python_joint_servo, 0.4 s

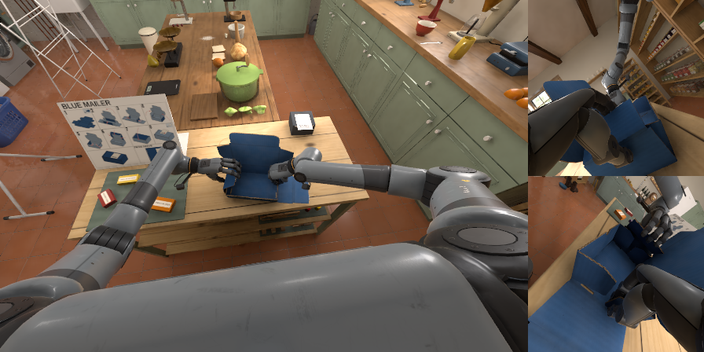R joints 35 55 -71 102 65 -29 -28, 492 -122 799, 12 -3 -99, 25 97 0, 0, tips 16 35 123, 24 48 124, 6 49 123, -13 50 120. L joints 25 27 -23 66 113 -81 -95, 506 74 864, -8 -64 -77, 9 76 -64, 66, tips 17 -4 123, 27 -85 124, 6 -86 124, -17 -95 121. Torso joints 754. Head -8 59. Camera 114 -9 1493, 51 -7 -85, -14 -99 0
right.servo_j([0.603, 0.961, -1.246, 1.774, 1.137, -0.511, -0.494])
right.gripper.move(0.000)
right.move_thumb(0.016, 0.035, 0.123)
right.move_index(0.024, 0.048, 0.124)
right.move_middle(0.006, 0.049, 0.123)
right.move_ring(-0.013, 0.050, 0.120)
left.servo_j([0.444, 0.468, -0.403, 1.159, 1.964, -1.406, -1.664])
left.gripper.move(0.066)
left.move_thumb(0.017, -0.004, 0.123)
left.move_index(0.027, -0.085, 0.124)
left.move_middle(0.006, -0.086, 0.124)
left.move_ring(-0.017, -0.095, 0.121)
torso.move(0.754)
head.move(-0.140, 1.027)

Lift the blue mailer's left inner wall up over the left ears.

right.servo_j([0.601, 0.945, -1.256, 1.744, 1.145, -0.504, -0.512])
right.move_thumb(0.023, 0.074, 0.102)
right.move_index(0.022, 0.027, 0.112)
right.move_middle(0.006, 0.039, 0.117)
right.move_ring(-0.013, 0.048, 0.119)
left.servo_j([0.451, 0.545, -0.531, 1.344, 1.801, -1.264, -1.480])
left.gripper.move(0.043)
left.move_thumb(0.018, -0.022, 0.123)
left.move_index(0.026, -0.074, 0.124)
left.move_middle(0.006, -0.079, 0.124)
left.move_ring(-0.017, -0.090, 0.121)
torso.move(0.752)
